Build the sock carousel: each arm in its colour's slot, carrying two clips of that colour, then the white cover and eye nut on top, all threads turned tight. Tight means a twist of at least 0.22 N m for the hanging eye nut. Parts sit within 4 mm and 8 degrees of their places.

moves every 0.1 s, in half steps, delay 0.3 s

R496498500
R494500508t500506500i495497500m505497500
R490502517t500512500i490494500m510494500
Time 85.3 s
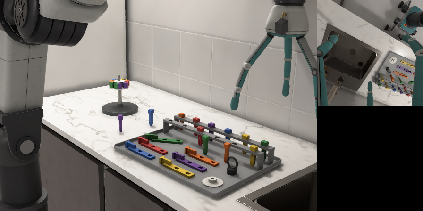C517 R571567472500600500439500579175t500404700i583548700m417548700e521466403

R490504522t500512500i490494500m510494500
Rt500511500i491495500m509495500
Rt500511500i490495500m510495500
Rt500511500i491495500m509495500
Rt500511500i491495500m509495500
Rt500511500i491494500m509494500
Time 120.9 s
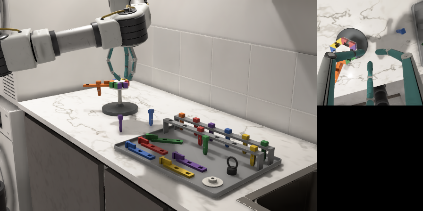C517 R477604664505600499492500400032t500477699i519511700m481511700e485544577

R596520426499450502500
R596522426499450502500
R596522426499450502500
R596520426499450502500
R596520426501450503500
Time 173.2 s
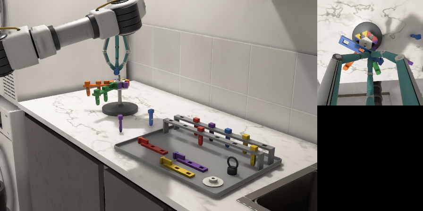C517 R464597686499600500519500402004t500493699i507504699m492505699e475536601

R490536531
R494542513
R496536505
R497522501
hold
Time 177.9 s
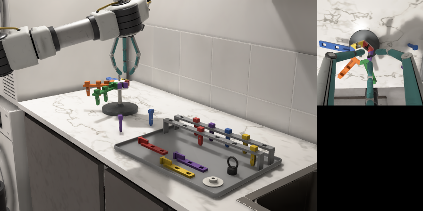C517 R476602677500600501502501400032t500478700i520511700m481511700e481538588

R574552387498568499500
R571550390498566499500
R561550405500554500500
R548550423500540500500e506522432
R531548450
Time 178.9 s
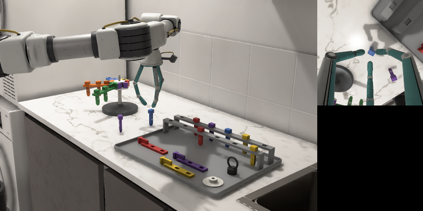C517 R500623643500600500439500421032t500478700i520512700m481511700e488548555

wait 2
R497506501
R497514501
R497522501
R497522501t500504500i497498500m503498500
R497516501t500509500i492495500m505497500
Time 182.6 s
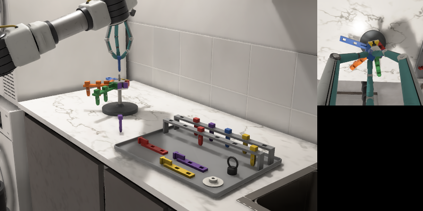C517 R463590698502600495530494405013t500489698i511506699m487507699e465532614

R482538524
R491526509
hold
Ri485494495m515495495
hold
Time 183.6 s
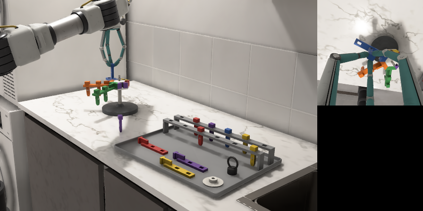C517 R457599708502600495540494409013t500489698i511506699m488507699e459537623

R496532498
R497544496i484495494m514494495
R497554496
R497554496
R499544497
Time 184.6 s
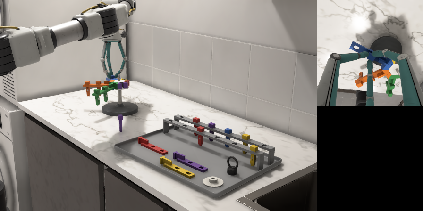C517 R457612707501599490541490409013t500489699i511507699m486507699e458544625

Rt500497500i502501500m498501500
Rt500496500i503502500m497502500
Rt500496500i503502500
Rt500496501i503502500m499501500
Rt500497501
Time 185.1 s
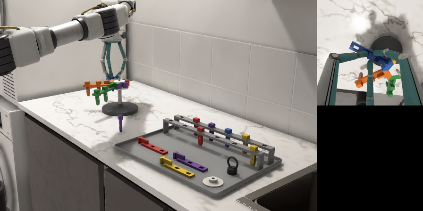C517 R457613707501599490541490409021t500485699i515508700m484509699e459544625

Rt500497501
Rt500498500
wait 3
R499480497t500498500i502501500m498501500
R504460491
R519444474
R536442453500498500500
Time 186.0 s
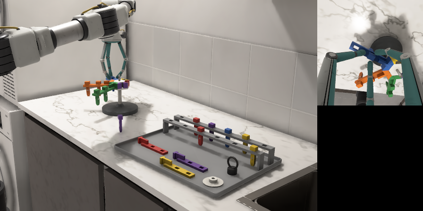C517 R457613707501599490541490409028t500480699i518510700m483510700e459544625

R559446429502496501500
R575454410502492501500
R588470396502492501500
R592488389502490501500
R594504388502490501500
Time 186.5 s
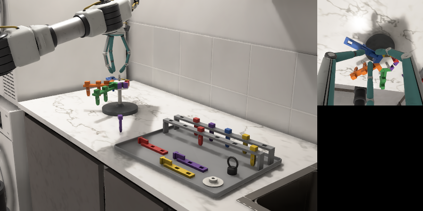C517 R464603700501600491542491410032t500478699i519511700m481511700e466538615

R594510388502490501500
R594514388502490501500e548506388
R594514388502490501500e541508389
R594514388502490501500
R592514387502492501500
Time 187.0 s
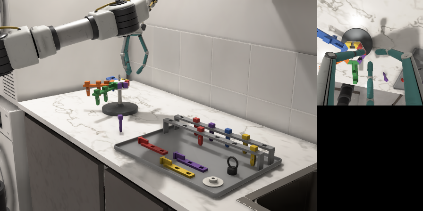C517 R484601678501600493548493413032t500478699i519511700m481511700e480539592

R594514388502492501500
R594516388502492501500
R594516388502490501500
R594516388502490501500
R594514388502490501500
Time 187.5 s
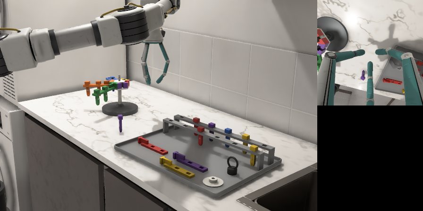C517 R504605655501600495554495416032t500478699i519511700m481511700e486541570

R594514388503490499500
R594514388503490499500
R594514388503490499500
R594514388503490499500
R594514388503492499500
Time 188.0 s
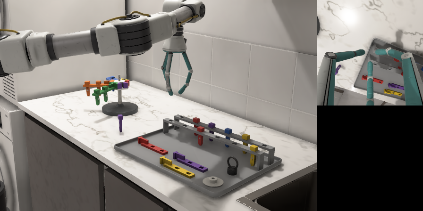C517 R524609632500600497560497420032t500478699i519511700m481511700e487545552

R594514388503492499500
R592514387503492499500
R592514389501490498500
R590516392501490498500e502504496
R574522411
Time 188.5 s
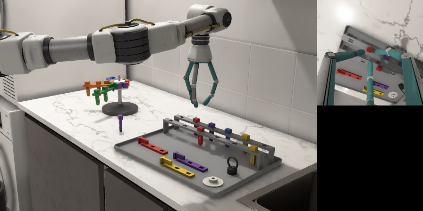C517 R545612610500600499565499424032t500478699i519511700m481511700e487548542

R555528431501496498500
R533534458
R517536475
R505526489
hold
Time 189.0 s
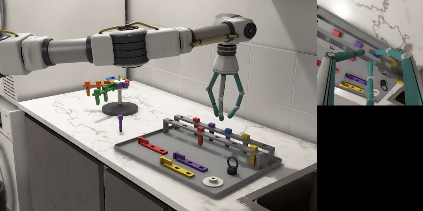C517 R561617591500600500568500427032t500478699i519511700m481511700e487550541

hold
hold
hold
hold
R496500500500498500500
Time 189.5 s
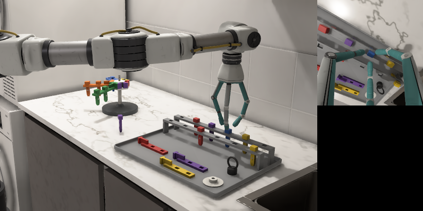C517 R563622589500600500569500427032t500478699i519511700m481511700e487552541

R496504500
R496516500
R497524501t500503500i497499500m503498500
R496522500t500508500i492496500m507496500
R497514501t500501499i498499499m502499499
Rt500506498i492495497m508495497
Rt500504500i497498500m503498500
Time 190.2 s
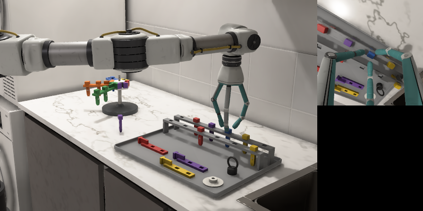C517 R563625589500600500569500428028t500480699i518511700m482510700e487553541

Rt500502501i498499501m502499501
Rt500497501i500501501m500501501
Rt500502499i495497498m506497498
Rt500507497i490494495m510495495
Rt500509497i487493495m513493495
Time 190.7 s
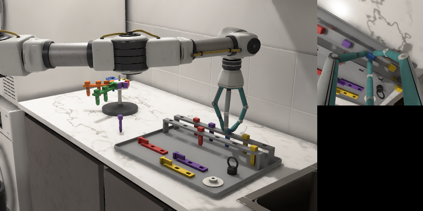C517 R564626589500600500569500428019t500484699i513507700m486507700e487554541

hold
Ri488495496m511495496
hold
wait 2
R494494499
hold
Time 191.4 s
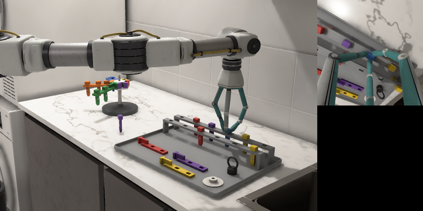C517 R564626589500600500569500428014t500487698i512506698m488506698e487554541

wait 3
R496474500
R496448500
R494410504
R488386507
R474382525
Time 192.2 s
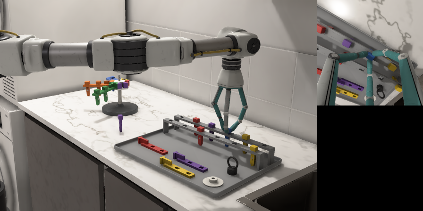C517 R563625589500600500569500428014t500487698i512506698m488506698e487552541

R458396546500502500500
R436426573498504499500
R420452592497508501500
R407472606497508501500
R402482610497510501500i488496496m512496496
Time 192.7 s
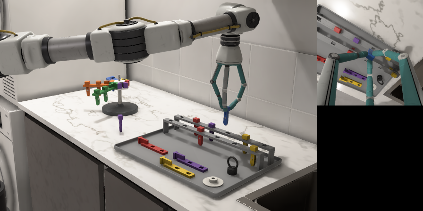C517 R560604593500600501569500427014t500487698i512506698m488506698e486544542

R401486612500508500500
R400486614500508500500e502488537
R400488614500508500500e502486546
R400486614500510500500e503490553
R400488614500510500500e504494562
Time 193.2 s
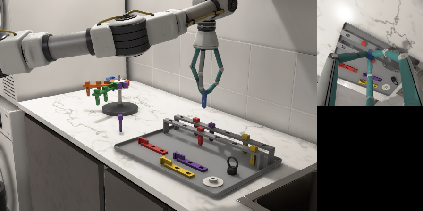C517 R541599614501600499564499424014t500487698i512506698m488506698e486542547

R400488614500508500500e502496565
R401488612499508502500e499494575
R401486612499508502500e496488582
R401488612499508502500
R401488612500508500500
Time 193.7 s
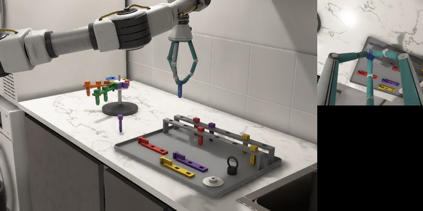C517 R522597637501600498560498420014t500487698i512506698m488506698e486539559

R400488614500508500500
R400488614500510500500
R400488614498510499500
R403488613499508497500
R403488613499508497500
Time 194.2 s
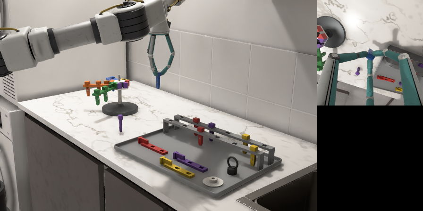C517 R502595660501600497555498416014t500487698i512506698m488506698e483536578

R401488612501508498500
R401492612500508500500i487496496
R400494614500508500500
R400498614500508500500
R400498614501508498500
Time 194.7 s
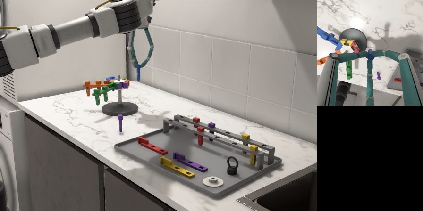C517 R482593683501600496549496413014t500487698i512506698m488506698e475534600

R402502610501508498500
R407504606501508498500
R422514589
R437522570500504500500
R459530544t500505498i487496495m513496496
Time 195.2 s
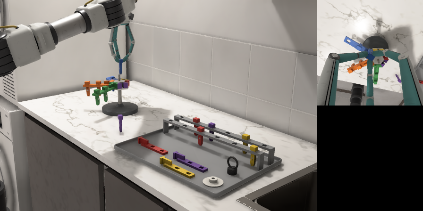C517 R462593706501600496544496410014t500487698i512507699m488506698e458535623

R475532524500502500500
R489522510
hold
R496502500501500498500
hold
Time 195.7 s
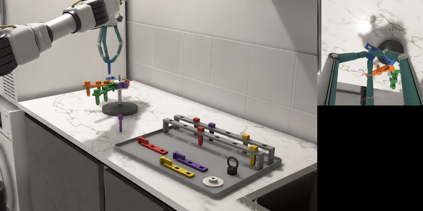C517 R452598718501600495542495409014t500488698i512507698m488507699e449538632

hold
hold
R498502504493500501500
R497506505487500500500
R496514505487500500500
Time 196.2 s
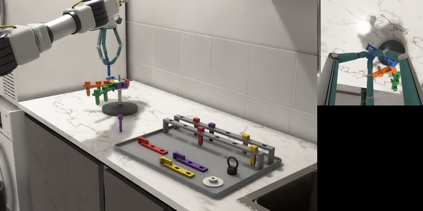C517 R452599718502600495542495409014t500488697i512507698m488507699e449538632

R495520502
R496532498
R500544496
R498554495t500504499m514496495
R497556496
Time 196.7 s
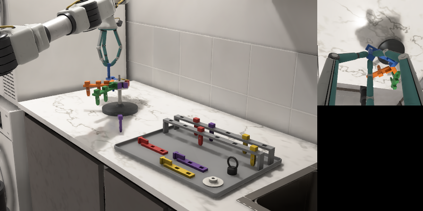C517 R452602718502599489542489410014t500488697i512507698m488507699e442541637

R497544496
R496528498t500503499i490497496m510497496
R496512498t500501500i497499499m503499499
R496504498t500499500i501500500m499500500
Ri501500500m499500500
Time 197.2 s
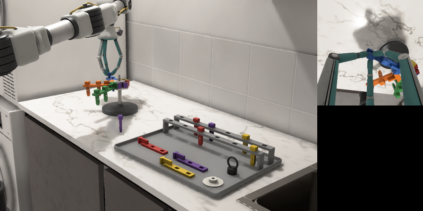C517 R452612718502599489542489410014t500487698i512507698m488507699e445546636

Rt500498500i501501500m499501500
Rt500497500i502501500m498501500
Rt500498500i501501500
Rt500499500i501501500m498501500
Rt500498501i502501501
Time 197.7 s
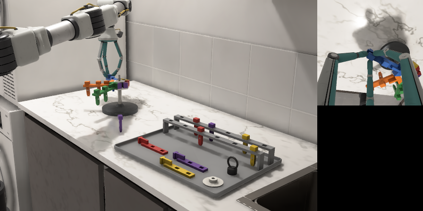C517 R452613718502599489542489410020t500485698i514508699m486508699e446546636

Rt500497501m498501500
Rt500497501
Rt500498501i501501500m499501501
hold
Rt500499500
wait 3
R498500499
hold
hold
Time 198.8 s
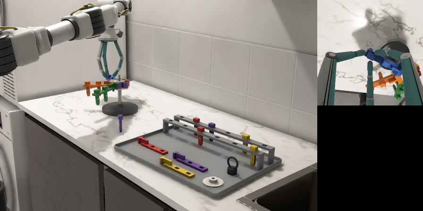C517 R452613718502599489542489410028t500480699i517510699m482510700e446546636

hold
R496498498
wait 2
R498480495t500502500i497498499m504498499
R501464489t500506498i492495497m509495497
R508450475t500501500i498499500m503498499
R517452455500502500500i503502501m497502501
R532454424500508500500
